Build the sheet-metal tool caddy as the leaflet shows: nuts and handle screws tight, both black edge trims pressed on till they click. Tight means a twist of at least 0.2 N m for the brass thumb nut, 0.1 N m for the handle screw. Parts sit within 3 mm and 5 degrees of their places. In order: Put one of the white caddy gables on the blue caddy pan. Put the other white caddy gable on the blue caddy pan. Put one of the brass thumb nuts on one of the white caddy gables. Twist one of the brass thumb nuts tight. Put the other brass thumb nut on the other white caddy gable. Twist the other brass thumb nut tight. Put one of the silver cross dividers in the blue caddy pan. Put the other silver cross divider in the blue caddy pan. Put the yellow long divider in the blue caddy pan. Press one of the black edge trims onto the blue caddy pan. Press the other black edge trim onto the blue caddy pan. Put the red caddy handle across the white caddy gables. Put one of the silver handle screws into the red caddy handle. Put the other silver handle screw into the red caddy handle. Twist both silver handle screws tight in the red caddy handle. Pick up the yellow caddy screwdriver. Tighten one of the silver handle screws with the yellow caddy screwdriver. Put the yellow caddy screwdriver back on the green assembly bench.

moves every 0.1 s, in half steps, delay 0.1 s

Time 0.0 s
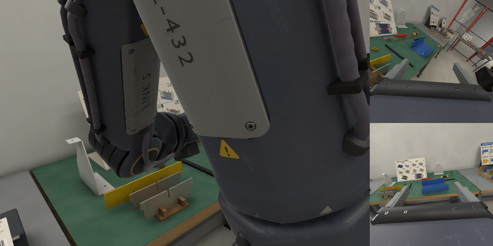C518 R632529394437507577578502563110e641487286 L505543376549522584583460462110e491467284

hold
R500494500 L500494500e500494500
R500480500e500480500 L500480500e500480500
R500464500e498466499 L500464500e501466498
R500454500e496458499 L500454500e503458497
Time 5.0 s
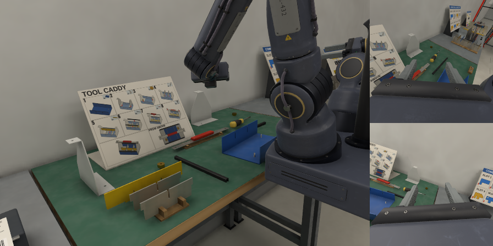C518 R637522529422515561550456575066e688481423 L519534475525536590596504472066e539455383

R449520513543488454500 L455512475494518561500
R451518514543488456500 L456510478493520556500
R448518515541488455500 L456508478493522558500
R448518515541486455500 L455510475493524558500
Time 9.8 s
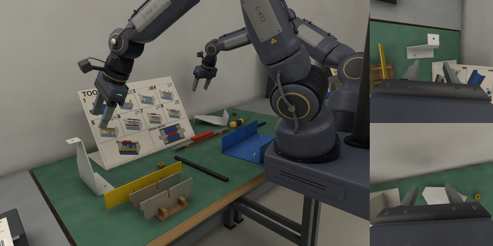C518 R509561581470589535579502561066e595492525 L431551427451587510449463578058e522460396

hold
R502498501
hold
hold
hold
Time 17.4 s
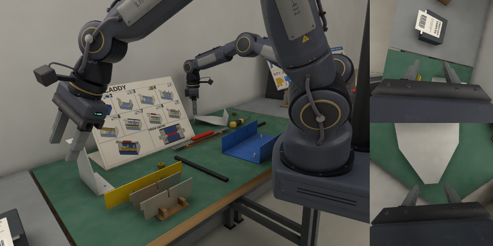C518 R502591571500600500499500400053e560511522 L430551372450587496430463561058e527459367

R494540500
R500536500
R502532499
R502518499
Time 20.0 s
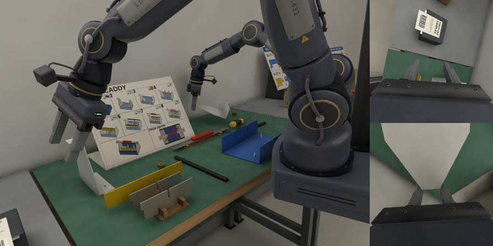C518 R502579571471596501498500400040e575492525 L430551372450587496430463561058e527459367

R516414502498498562500
R524412504499500564500
R529418506498500562500
R542424507498500562500e630500533
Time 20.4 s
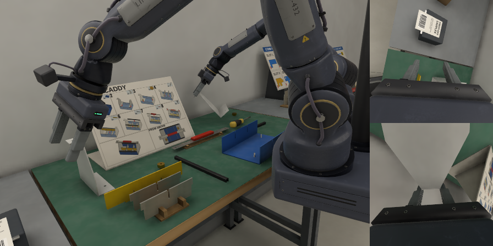C518 R506561572430572501498500400040e603482531 L430551372450587496430463561058e526459367

R554434508500500562500e626518532
R561460510500498560500e621548536
R565484513499500558500e619582544
R553510510500500548500e600602543
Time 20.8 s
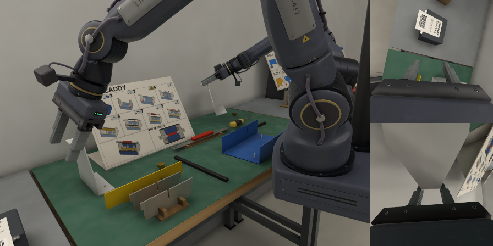C518 R518552573406534501499500400040e631491538 L430551372450587496430463561058e526459367

R535528507500500531500e565596534
R514540502500500515500
R504540499
R501526496
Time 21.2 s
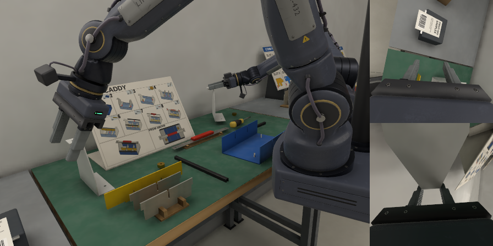C518 R522560575402520502498500400040e640508544 L430551373450587496430463561058e526460367

hold
hold
hold
hold
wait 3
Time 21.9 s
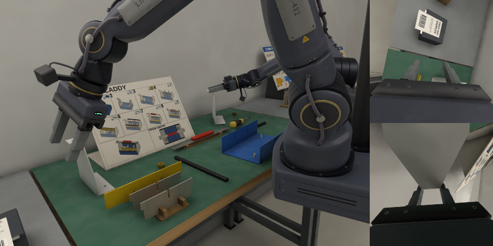C518 R522561574402520502498500400040e640508544 L430551373450587496430463561058e526460367

R501498498
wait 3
R501496496e490490499
Re476472496
Re462460494
R501498498e457456491
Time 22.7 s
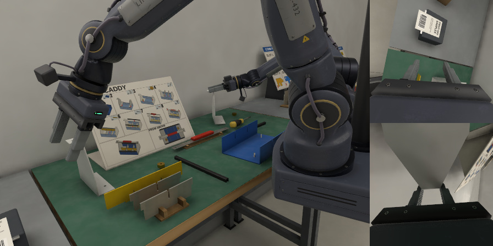C518 R522561574402520502498500400040e636503543 L430551373450587496430463561058e526459367

Re455460490
Re454462488
Re452464487
Re450468487
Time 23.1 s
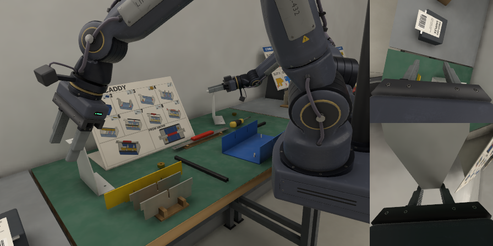C518 R522561574402520502498500400040e626495541 L430551372450587496430463561058e526460367

Re450470487
Re450474487
Re448478484
Re448482484
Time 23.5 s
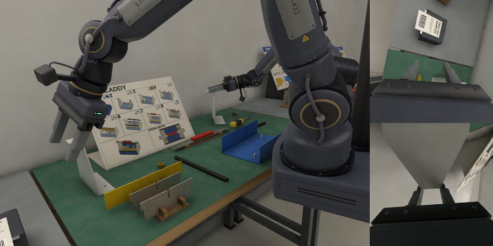C518 R522561574402520502498500400040e615489538 L430551373450587496430463561058e526459367

Re447482482
Re448488484
R502498499
Re486498496
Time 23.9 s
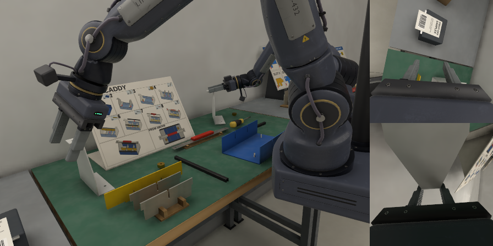C518 R522561574402520502498500400040e606486535 L430551372450587496430463561058e526459367

hold
hold
hold
R502502499
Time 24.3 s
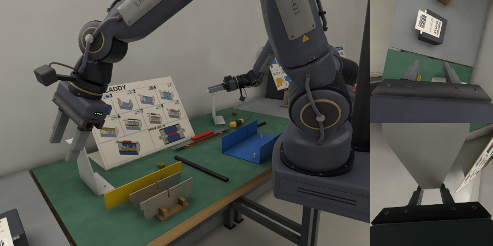C518 R522561574402520502498500400040e605486534 L430551372450587496430463561058e526459367

R502506499
R502506499500502500500
R502502499
R502500499
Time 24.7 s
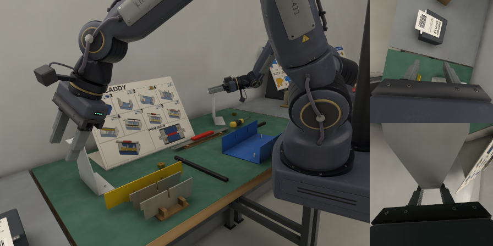C518 R522562574402520503497500400040e605486535 L430551372450587496430463561058e526459367

hold
hold
R502500499500500500515
R502500499500500500512
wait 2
R502500499
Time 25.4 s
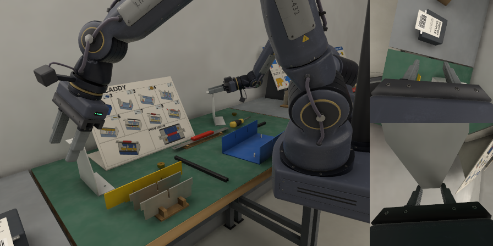C518 R522563574402521503497500400052e605487535 L430551372450587496430463561058e526459367

hold
hold
hold
hold
